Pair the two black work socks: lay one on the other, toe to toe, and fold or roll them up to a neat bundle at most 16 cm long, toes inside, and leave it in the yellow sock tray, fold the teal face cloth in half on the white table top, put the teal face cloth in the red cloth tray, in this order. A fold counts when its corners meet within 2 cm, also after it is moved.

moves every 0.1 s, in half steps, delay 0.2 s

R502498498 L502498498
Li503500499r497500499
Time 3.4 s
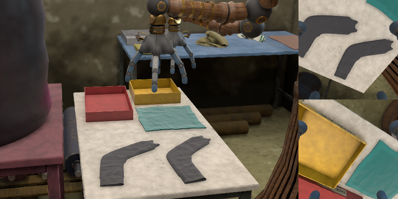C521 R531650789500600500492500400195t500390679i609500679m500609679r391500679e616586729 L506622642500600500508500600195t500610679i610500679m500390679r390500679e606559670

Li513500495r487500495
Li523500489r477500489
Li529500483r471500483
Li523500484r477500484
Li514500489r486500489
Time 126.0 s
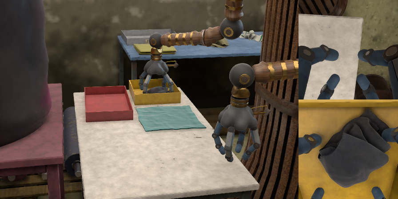C521 R510689801500600500441500419146t500420679i591500677m500586678r411500677e600593753 L574670583500600500586500449059t500539679i539500679m500461679r461500679e675574586

R516440488 L506500511
R510436487i498500500m500499500 L504498513
R506436485498498500500t500498500i497500500m500497500r503500500 L504498513
R509450467t500501500i496500500 L504500511
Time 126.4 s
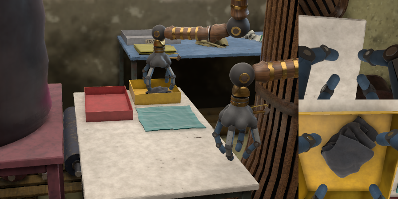C521 R514676798500600501441501419140t500420679i581500679m500580679r420500679e608591756 L575670586500600500586500450059t500539679i539500679m500461679r461500679e676574587

R517468442498498500500t500503500i494500500m500495500r505500500 L504500511
R527486419t500505500m500496500r505500500 L504500511500498500500
R534496404500498500500t500504500i494500500m500495500r505500500 L504500511
R536502398498496500500t500503500m500495500r505500500 L504500511
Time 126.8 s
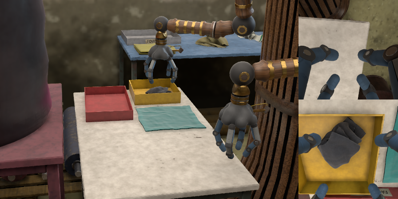C521 R517667786500600501442500419134t500422679i575500679m500576679r424500679e617589757 L576670589500600500587500450059t500539679i539500679m500461679r461500679e676574588

R539502397t500505500i495500500m500495500r505500500 L504498511
R536502398498496498500t500505500i495500500m500495500r505500500 L502498511
R537502398t500507500i495500500m500495500r505500500 L502500511
R536504398498496500500i495500500m500495500r505500500 L502500512
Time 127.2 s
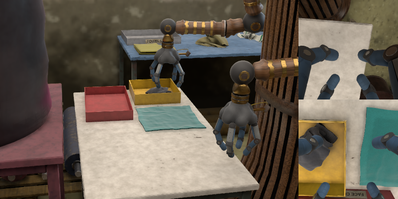C521 R525667766500600501443501417125t500427679i571500679m500571679r429500679e629585759 L576670591500600500587500451059t500539679i539500679m500461679r461500679e677574588

R534504400t500505500i495500500m500495500r505500500 L504500513
R536502400498498500500t500505500i495500500m500495500r505500500 L504500511500498500500
R536502398t500505500i495500500m500495500r505500500 L504500511
R536502398498496498500t500505500i495500500m500495500r505500500 L502498512
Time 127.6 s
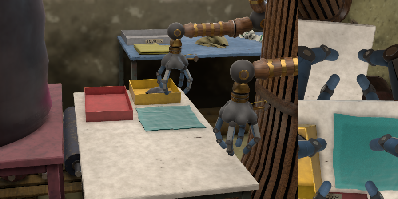C521 R532668744500600501445501416113t500433679i565500679m500565679r434500679e635583759 L577670594500600499587500451059t500539679i539500679m500461679r461500679e677574589

R534502400t500505500i495500500m500495500r505500500 L502500512
R534502400498496500500t500505500i495500500m500495500r505500500 L502500511
R536502400t500505500i495500500m500495500r505500500 L504500511
R536502400498498500500t500505500i495500500m500495500r505500500 L504498513502498498500
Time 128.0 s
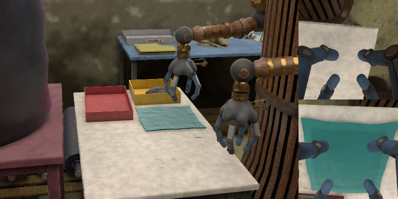C521 R541668722500600501447501415101t500439679i560500679m500560679r440500679e636582758 L578670597500600500587500451059t500539679i539500679m500461679r461500679e678573589

R536502400498496500500t500505500i495500500m500495500r505500500 L502498512
R536502398t500505500i495500500m500495500r505500500 L502500512500500500500
R536502400498498498500t500505500i495500500m500495500r505500500 L502500512
R534502400498498498500t500505500i495500500m500495500r505500500 L502500512
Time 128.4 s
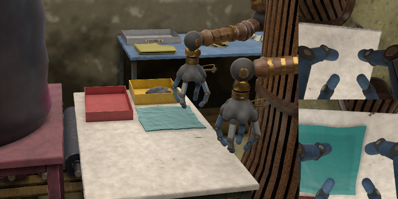C521 R550669696500600501449501414087t500446679i553500679m500553679r446500679e634584755 L578670599500600500588500452059t500539679i539500679m500461679r461500679e678573590

R534502400498496500500t500505500i495500500m500495500r505500500 L502498512
R536502400t500505500i496500500m500495500r505500500 L502498512500498500500e501498496
R536502402498498500500t500505500i496500500m500495500r505500500 L502500512
R533502406498496500500t500505500i496500500m500495500r505500500 L502500512
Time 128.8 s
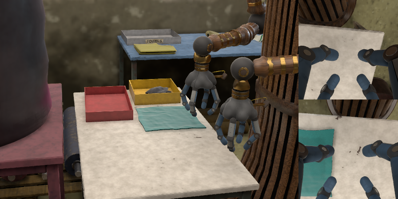C521 R557669677500600501451501413077t500452679i548500679m500548679r451500679e627588750 L579670602500600500588500452059t500539679i539500679m500461679r461500679e678573590

R530502412t500505500i496500500m500495500r505500500 L502498511
R523500435t500505500i496500500m500495500r505500500 L503498509
R515500460i496500500m500496500r504500500 L503500509
R507500483t500503499i496500499m500496499r504500499 L501500506
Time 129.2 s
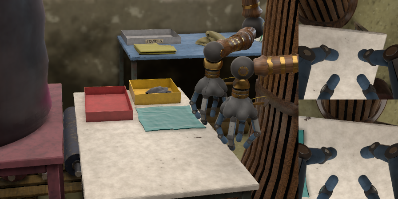C521 R564670656499600501452500412065t500458679i544500679m500543679r457500679e619591743 L579670604500600500588500453059t500539679i539500679m500461679r461500679e679573590

R502500498t500510496i486500495m500486495r514500495
Rt500501500i499500500m500499500r501500500
Rt500497501
Rt500494502i505500503m500507503
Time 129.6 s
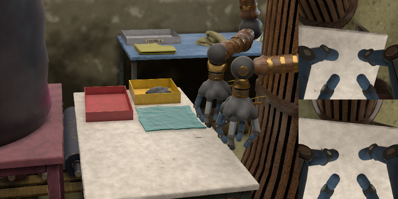C521 R565670652500600500452500412048t500466677i535500676m500534676r466500676e618592742 L580670604500600500588500453059t500539679i539500679m500461679r461500679e679573590

B501495499
B501485498
B501475496
B502466494
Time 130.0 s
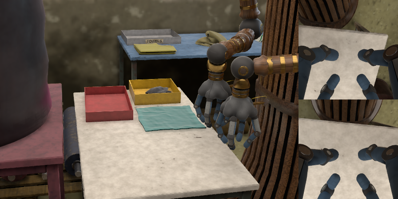C521 R565670653500600500452500412059t500461679i539500679m500539679r462500678e617592744 L579670605500600501588500452059t500539679i539500679m500461679r461500679e678573592

B502457493
B502449492
B503443490
B503439489
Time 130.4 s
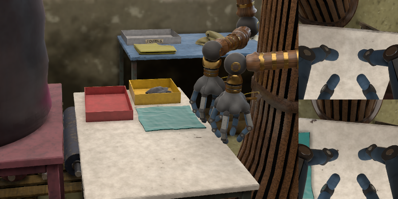C521 R560670675500600500450500413059t500461679i539500679m500539679r462500679e615592763 L573670626500600500587500451059t500539679i539500679m500461679r461500679e672573609

B503437489
B503436489
B503435489
Rr499500500 B503436490
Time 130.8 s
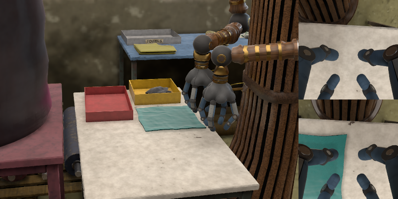C521 R553670704500600500447500415059t500461679i539500679m500539679r462500679e611592790 L565670655500600500585500448059t500539679i539500679m500461679r461500679e663573635

B503440490
B502445491
B502452492
B502459493
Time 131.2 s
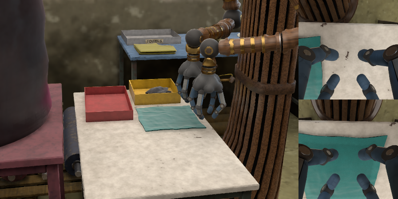C521 R549670729500600500445500416059t500460679i539500679m500539679r461500679e609592816 L559670680500600500584500445059t500539679i539500679m500461679r461500679e656573660

B502468494
B501477496
B500487498
hold
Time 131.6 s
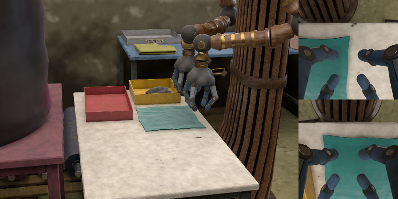C521 R546670749500600500443500418059t500460679i539500679m500539679r461500679e608592831 L555670699500600500583500444059t500539679i539500679m500461679r461500679e652573674

hold
hold
hold
hold
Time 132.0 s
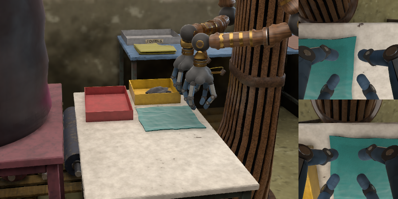C521 R546670749500600500443500418059t500460679i539500679m500539679r461500679e608592832 L555670700500600500582500443059t500539679i539500679m500461679r461500679e652573675

hold
R491500516t500501500i498500500m500498500r501500500
R480500529t500505498i491500497m500491497r508500497
R463500550t500504500i497500500m500497500r503500500
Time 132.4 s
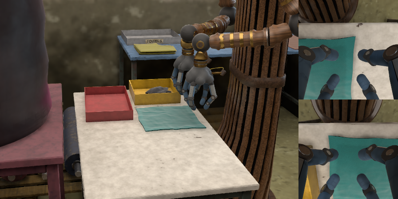C521 R546670749500600500443500418059t500461679i539500679m500539679r461500679e608592832 L555670700500600500582500443059t500539679i539500679m500461679r461500679e652573675

R450502570t500508497i488500495m500488495r512500496
R442502581t500499501i501500501m500501501r498500501
R439502587t500502501i498500501m500498501r502500501
R439502587m500501503r499500503
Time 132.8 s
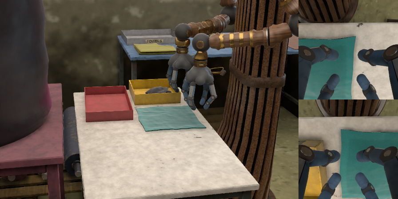C521 R537670762500600500443500418045t500467677i531500676m500531676r468500676e611591834 L555670700500600500582500443059t500539679i539500679m500461679r461500679e652573675

R437502587t500503501i498500501m500498501
R438502585t500504500i496500500m500496500r504500500
R438502585t500505500i496500500m500495500r505500500
R439502587t500505500i496500500m500495500r505500500
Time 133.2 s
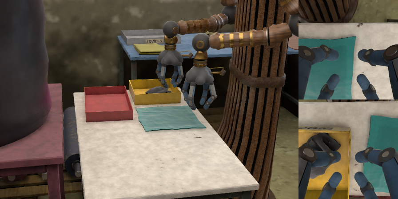C521 R523671781500600499443500418044t500468679i531500679m500531679r468500679e611591835 L555670700500600500582500443059t500539679i539500679m500461679r461500679e652573675

R439502587t500505500i496500500m500495500r505500500
R442506581t500505500i496500500m500495500r505500500
R444512575t500505500i496500500m500495500r505500500
R453524560t500502499m500498499r503500499
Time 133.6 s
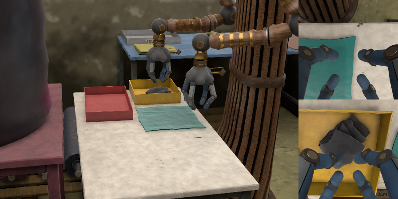C521 R508672802500600499443500418031t500475679i526500679m500525679r474500679e606592833 L555670700500600500582500443059t500539679i539500679m500461679r461500679e652573675

R460534544t500509496i487500494m500486493r514500493
R470542531t500501500i498500500m500499500r502500500
R481546519t500505498i493500496m500493497r508500497
R491548512t500510495i485500492m500485492r515500492
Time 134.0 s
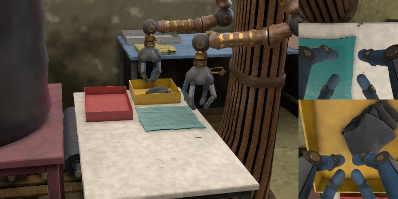C521 R498679812501600500443500418015t500482676i517500676m500516675r483500676e599594831 L555670700500600500582500443059t500539679i539500679m500461679r461500679e652573675

R496544504t500498502i503500502m500504502r496500502
R502536500r492500504
R508528496
R512516491t500497501
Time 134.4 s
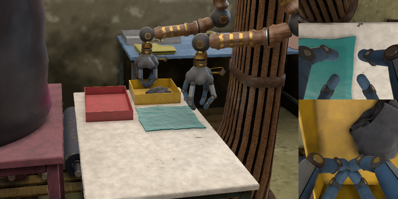C521 R497689814500600500443500418016t500482678i517500677m500517677r483500677e597594830 L555670700500600500582500443059t500539679i539500679m500461679r461500679e652573675

R515506489
R517502487
R517500485
R517498485
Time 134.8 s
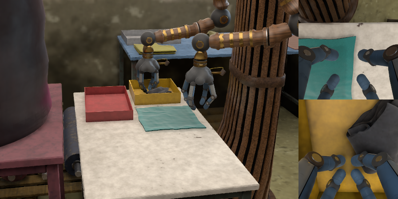C521 R500691811500600500443500418023t500479679i521500678m500521678r479500678e598594830 L555670700500600500582500443059t500539679i539500679m500461679r461500679e652573675

R517498485
R519500487
R519500487
R517500485
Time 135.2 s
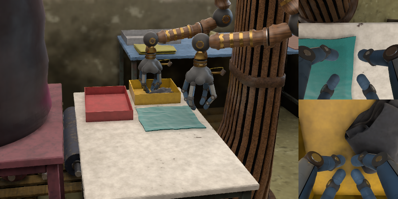C521 R503691808500600500443500418023t500479679i521500678m500521678r479500678e601593831 L555670700500600500582500443059t500539679i539500679m500461679r461500679e652573675

R517500485
R517500487
R515498489i501500501
hold
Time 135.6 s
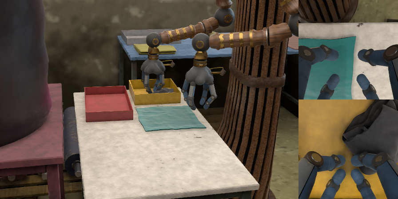C521 R507691805500600500443500418023t500479679i521500678m500521678r479500678e603593832 L555670700500600500582500443059t500539679i539500679m500461679r461500679e652573675

R504496498
R496490504
R490484509t500499500i502500500m500502500r498500500
R488472509
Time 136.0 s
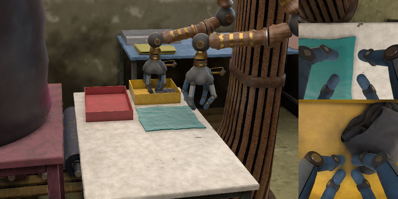C521 R508690804500600500443500418023t500479679i521500679m500521678r479500678e604593832 L555670700500600500582500443059t500539679i539500679m500461679r461500679e652573675

R492458506t500497500i503500500m500503500r497500500
R498444500t500495500i505500500m500505500r495500500
R507436490t500497500i503500500m500503500r497500500
R519442473t500494500i506500500m500507501r493500501
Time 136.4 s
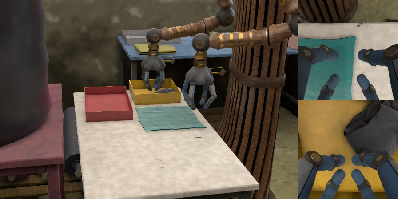C521 R506683805500600500443500418027t500477679i524500679m500523678r477500678e605593832 L555670700500600500582500443059t500539679i539500679m500461679r461500679e652573675

R532456454t500497500i503500500m500503501r497500501
R547476436t500494500i506500500m500506500r494500500
R558490423t500498500i503500500m500502500r498500500
R560496415t500496500i505500500m500505500r495500500
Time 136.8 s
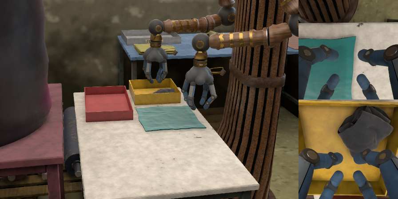C521 R511672798500600500443500418038t500471679i529500679m500529679r471500679e609591834 L555670700500600500582500443059t500539679i539500679m500461679r461500679e652573675

R562496415i503500500m500503500r497500500
R564498415t500496500i504500500m500504500r496500500
R562498415
R562498415t500496500i504500500m500504500r496500500
